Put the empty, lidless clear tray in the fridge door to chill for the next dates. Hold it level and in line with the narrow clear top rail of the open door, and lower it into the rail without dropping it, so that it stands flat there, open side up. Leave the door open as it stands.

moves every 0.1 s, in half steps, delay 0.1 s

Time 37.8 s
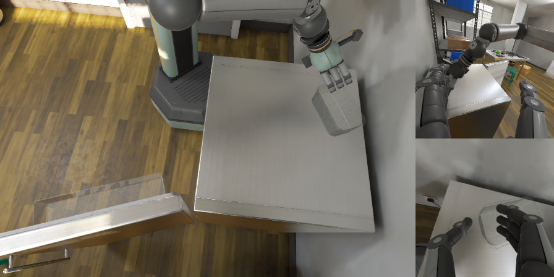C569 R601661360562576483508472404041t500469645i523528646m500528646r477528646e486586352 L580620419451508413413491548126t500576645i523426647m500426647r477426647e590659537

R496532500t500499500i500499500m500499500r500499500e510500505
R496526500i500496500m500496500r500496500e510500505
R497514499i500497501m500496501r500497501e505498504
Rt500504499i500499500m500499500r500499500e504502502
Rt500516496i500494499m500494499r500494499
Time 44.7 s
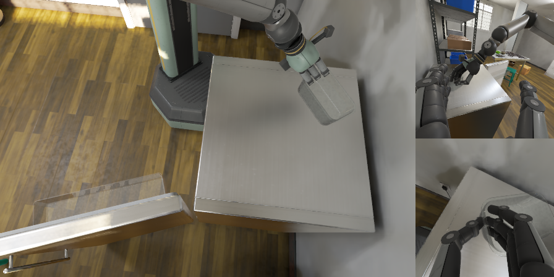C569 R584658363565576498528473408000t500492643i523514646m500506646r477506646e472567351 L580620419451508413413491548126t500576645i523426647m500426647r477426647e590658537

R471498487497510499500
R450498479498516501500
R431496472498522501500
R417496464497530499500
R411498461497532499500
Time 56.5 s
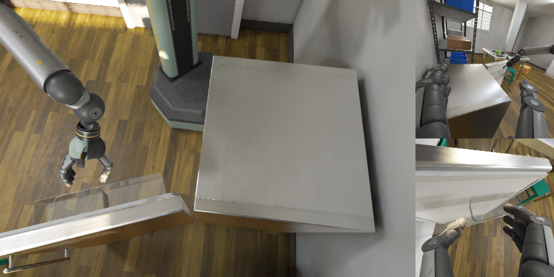C569 R411686290475574437406467498069t500456645i523542646m500543647r477543647e374602378 L580620419451508413413491548126t500576645i523426647m500426647r477426647e591658537

hold
hold
hold
hold
hold
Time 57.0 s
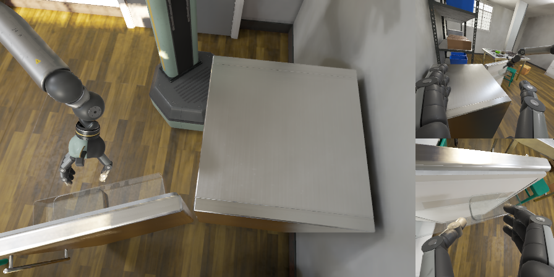C569 R411686290475574438406467498069t500456645i523542646m500543647r477543647e373602378 L580620419451508413413491548126t500576645i523426647m500426647r477426647e591658537

hold
hold
hold
hold
hold
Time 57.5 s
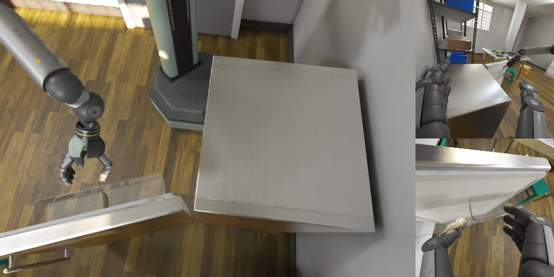C569 R411686290475574438406467498069t500456645i523542646m500543647r477543647e373602378 L580620419451508413413491548126t500576645i523426647m500426647r477426647e591658537

done
